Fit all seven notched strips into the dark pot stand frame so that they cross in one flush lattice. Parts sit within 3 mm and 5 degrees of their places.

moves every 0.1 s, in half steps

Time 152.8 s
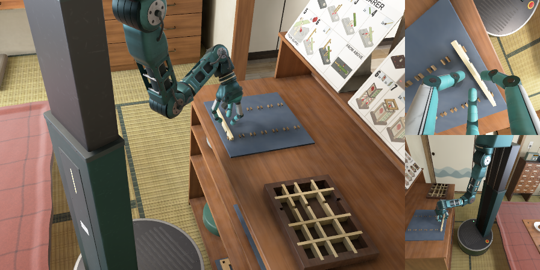C540 R534724546501600500428500569036t500474653i523513652m477513652e482679506

hold
hold
R500514500t500505500i496498500m504498500
R500528500500500502500
R502530500t500505500i496498500m504498500
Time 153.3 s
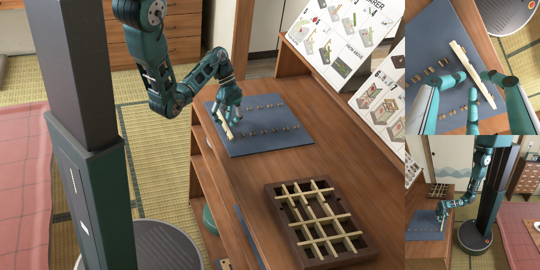C540 R534727546500600500428500569030t500477653i521512652m479512652e482679506

R504520502t500505500i496498500m504498500
R504510502t500505500i496498500m504498500
Rt500505500i496498500m504498500
Rt500505500i496497500m504498500
Rt500505500i496497500m504498500
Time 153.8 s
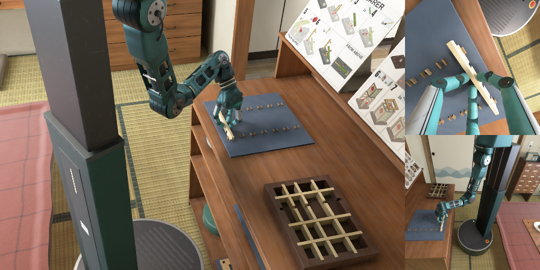C540 R535730546500600500428499569017t500485653i515509653m485509652e482679506

Rt500505500i496497500m504498500
Rt500506500i500500499m504497500
Rt500506499i500500499m504497500
Rt500507499m505497500
Rt500501499m505497500
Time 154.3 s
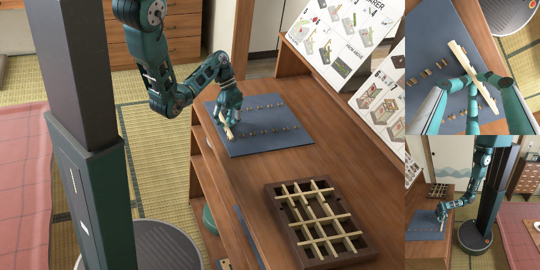C540 R535730546500600501428499569009t500491653i516509653m490506653e482679506

Rm505497500
Rt500502499m502499499
Rt500512494i487492493m511494492
Rt500521489i476486485m521488483
Rt500525484i469482477m528484475
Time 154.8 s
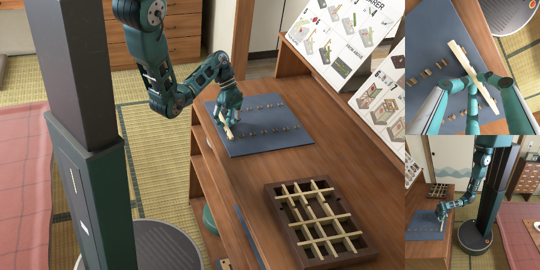C540 R535730546500600501428499569005t500493652i515509653m493504652e482679506

R502498500i470483478
R500482500m527484477
R502462498500502498500
R514448492508512494500
R530442482518526490500
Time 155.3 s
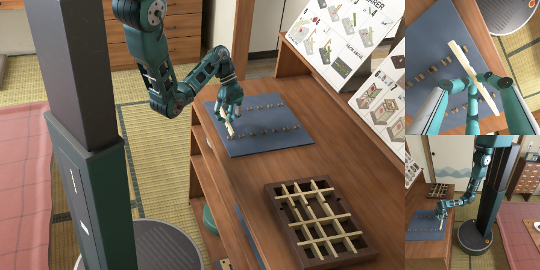C540 R536723546502600503430500571003t500494652i514508652m494503651e482679506

R553446463532546484500
R571450449544562475500
R577454439550570471500
R575452437550574471500
R571456437550574475500
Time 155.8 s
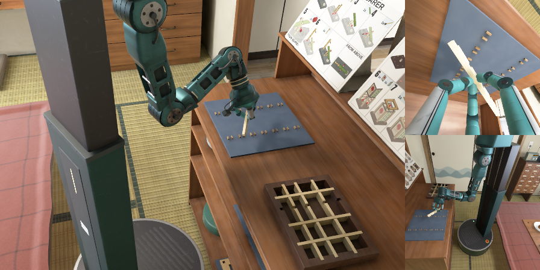C540 R553709534531590531473477594003t500494652i514508652m494503651e482681498

R567460437550576477500
R563468437548578481500
R557478437548578485500
R553488437548578489500
R549496437548580493500
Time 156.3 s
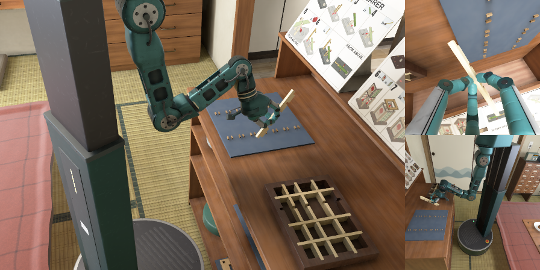C540 R570702517567568531528439574003t500494652i514508652m494503651e481681493

R545500437546582497500
R541506437546582501500
R539510437546582503500
R537514437546582505500
R535516438544582507500
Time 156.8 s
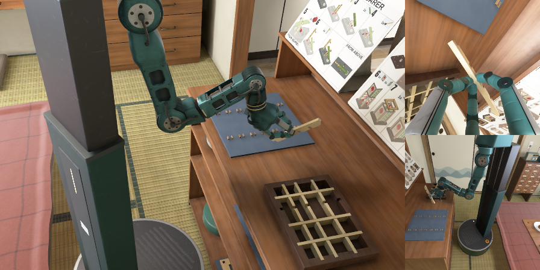C540 R581703500579561502561421508003t500494652i514508652m494503651e487680491

R533518438542582507500
R531520438542582509500
R529522438542582509500
R527520438542582509500
R527520438542584509500
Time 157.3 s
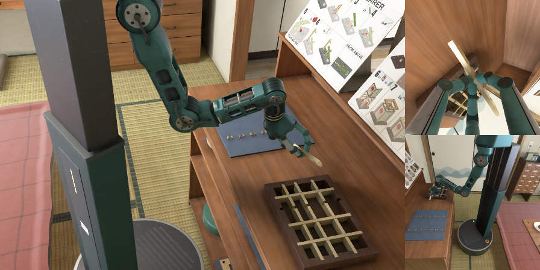C540 R589709483564572473545436438003t500494652i514508652m494503651e498677488

R525520438542584509500
R525520438540584509500
R523520440540582509500
R521518440540582509500
R519518440540584509500
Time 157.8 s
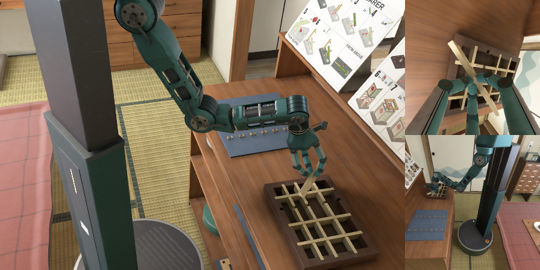C540 R595715467532588466487468406003t500494652i514508652m494503651e510671481

R517516440540584507500
R515516442540582507500
R513516446538576507500
R509518464526554504500
R504520482514528500500
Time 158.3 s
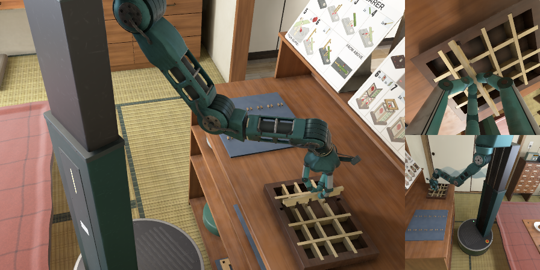C540 R598719454508599485430494429003t500494652i514508652m494503651e518664471

R500514496504510500500
hold
R500500502
hold
hold
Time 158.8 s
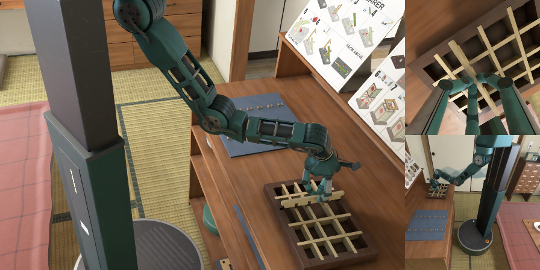C540 R598721453507599486427495432003t500494652i514508652m494503651e518664471

R500504500498498498500
R500508500498498496500
R500510500498498496500
R498508498498498496500
R498508498
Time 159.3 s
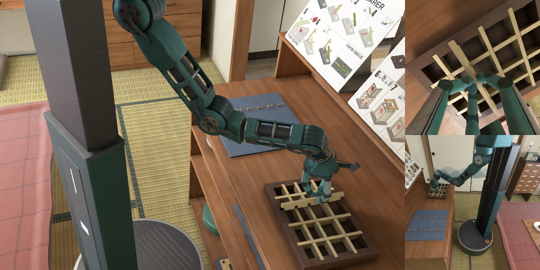C540 R598723453510598485428496431003t500494652i514508652m494503651e517665471

R498504500500500500500
R498504500500500502500
R498506500500500504500
R500510500498500504500
R500512500498500506500
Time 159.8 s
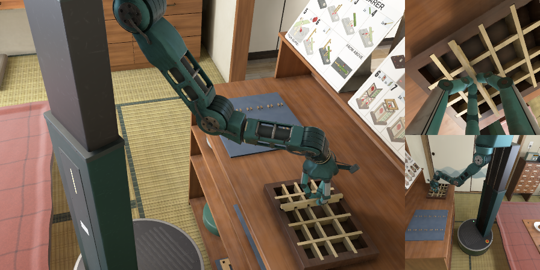C540 R598725453508598484428495431003t500494652i514508652m494503651e518664471

R500512500
R500510500
R498510502
hold
R498504506
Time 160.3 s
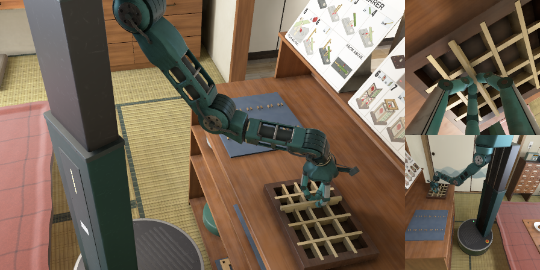C540 R598727453506598484428493431003t500494652i514508652m494503651e519663471

hold
R498504506502500502500
R500502504506500502500
R500504502512500504500
R500508498516500504500
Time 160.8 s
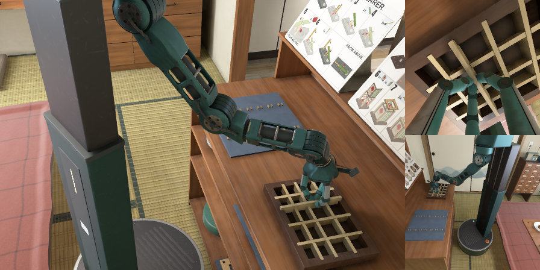C540 R598728454505599487428495430003t500494652i514508652m494503651e520662470

R500510496518500504500
R500512498516500504500
R500510498512500504500
hold
hold
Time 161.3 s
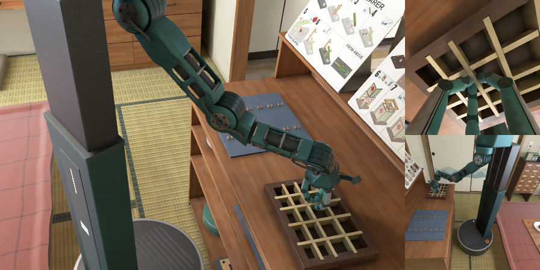C540 R598730453502600499428501430003t500494652i514508652m494503651e524657466

hold
R500500500t500515491i480488488m518489487
R500498500t500504498i495497498m505497497
Rt500499500i501500500m499500500
R500498500t500499500m499501500
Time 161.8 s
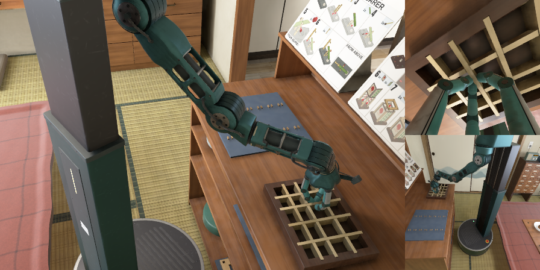C540 R598729453502600499428501430005t500493652i516509653m493504652e524657466

Rt500498499i501500499m499501499
R500496500t500498499i501501499m499501499
R500484500t500490500i505503500m493504500
R500470500t500482500i511507500m488507501
R500458500m487507501
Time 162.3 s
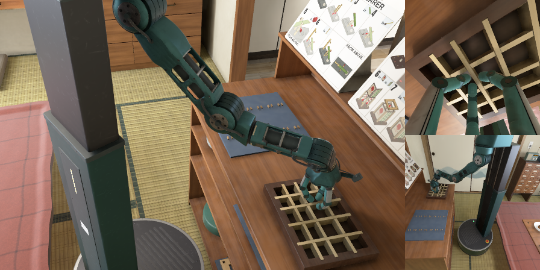C540 R598727453502600499428501430016t500486652i519511652m489506651e523658466

R500456500t500491500i506503500
R500470500i501500500
R500488500t500500501i497498500
Ri496498500
Ri496498500
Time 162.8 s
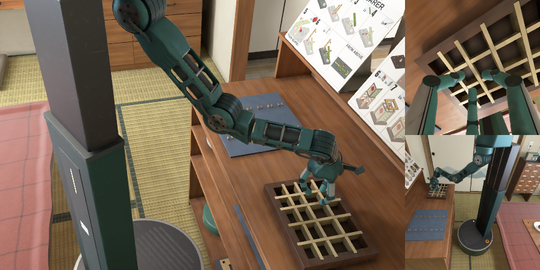C540 R598720453502600499428501430037t500474653i525514652m478513652e522659466

R498498500t500496500i501501500m496502500
R490486502t500490500i507504500m491505500
R478472506t500486500i512507500m487508500
R464454511t500483500i515509500m484509500
R452442513t500483500i515509500m484509500
